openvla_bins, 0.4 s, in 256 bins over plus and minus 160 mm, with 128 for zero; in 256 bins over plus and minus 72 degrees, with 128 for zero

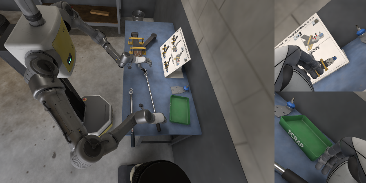R 138 205 932, -1 47 88, 98 -17 10, 43, tips 14 21 134, 25 81 135, 7 80 136, -11 81 131. L 83 -230 1221, 40 39 83, -90 33 28, 63, tips 12 -12 134, 24 -91 135, 7 -91 135, -11 -92 132. Base. Camera 1025, 7 -50 -87

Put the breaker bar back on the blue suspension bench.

128 128 128 128 128 128 106 128 128 128 128 128 128 128 128 128 128 128 128 143 122 122 128 128 128 158 128 129 128 128 128 128 128 128 128 128 128 128 128 128 128
